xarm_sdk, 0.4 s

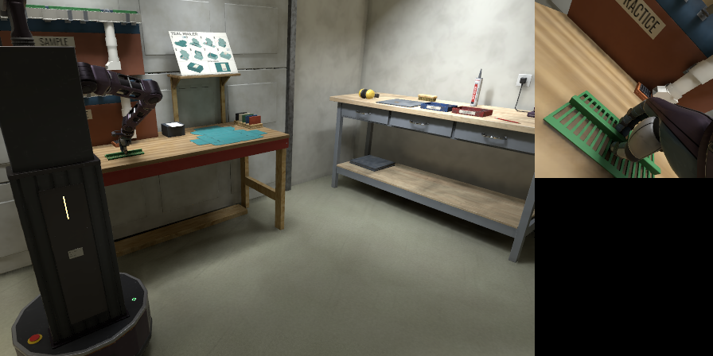R 470 -376 768, 9 0 -100, 100 0 9, 15, tips 12 24 105, 20 51 106, 5 53 105, -8 34 55, -18 33 50. Base. Camera -1421 98 1301, 74 -57 -36, -61 -80 1
arm.set_servo_cartesian([470.4, -376.3, 768.1, 174.9, -0.1, 90.0])
arm.set_gripper_position(160)
arm.move_thumb(12.3, 24.4, 104.8)
arm.move_index(19.6, 51.3, 105.8)
arm.move_middle(5.5, 53.0, 105.5)
arm.move_ring(-8.4, 34.2, 55.2)
arm.move_little(-18.1, 32.7, 50.1)
base.move(0.0, 0.0, 0.0)

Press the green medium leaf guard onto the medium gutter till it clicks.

arm.set_servo_cartesian([470.7, -376.6, 764.3, 174.9, 0.0, 90.0])
arm.set_gripper_position(0)
arm.move_thumb(12.4, 32.8, 104.9)
arm.move_index(19.7, 45.3, 106.0)
arm.move_middle(5.5, 43.9, 105.5)
arm.move_ring(-8.4, 34.5, 55.2)
arm.move_little(-17.7, 32.5, 49.5)
base.move(0.1, -0.2, 0.0)
